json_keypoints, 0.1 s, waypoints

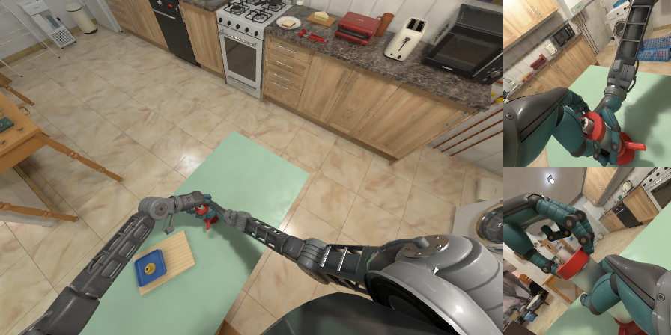R 478 113 920, 18 96 -20, 98 -19 -1, 0, tips 16 41 121, 22 59 122, 5 49 122, -12 56 118. L 477 75 994, 1 0 -100, -7 100 0, 51, tips 17 -14 125, 24 -81 125, 6 -80 125, -10 -43 56. Base. Camera 214 -32 1740, 38 -23 -90, -51 -86 0
{"right": {"points": [456.4, -2.6, 943.2, 468.6, 114.9, 919.8, 488.3, 111.1, 919.6], "thumb": [16.1, 41.0, 121.3], "index": [21.7, 59.4, 121.9], "middle": [4.7, 48.7, 122.1], "ring": [-11.8, 55.9, 118.5]}, "left": {"points": [475.6, 74.2, 1113.7, 474.6, 110.1, 993.8, 479.3, 39.3, 993.5], "thumb": [16.8, -14.3, 124.6], "index": [24.5, -80.9, 125.2], "middle": [6.3, -79.6, 125.2], "ring": [-10.0, -42.9, 55.5]}, "base": [0.0, 0.0, 0.000]}

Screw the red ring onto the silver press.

{"right": {"points": [455.2, -2.5, 944.4, 467.8, 114.7, 920.0, 487.4, 110.9, 920.0], "thumb": [18.1, 63.0, 111.3], "index": [20.9, 50.9, 119.3], "middle": [4.7, 45.7, 121.1], "ring": [-11.6, 53.5, 117.7]}, "left": {"points": [476.9, 73.1, 1116.0, 493.0, 96.6, 996.0, 462.9, 48.8, 996.0], "thumb": [17.6, -55.2, 111.6], "index": [21.9, -60.6, 121.5], "middle": [6.1, -58.7, 118.5], "ring": [-10.0, -42.6, 55.8]}}
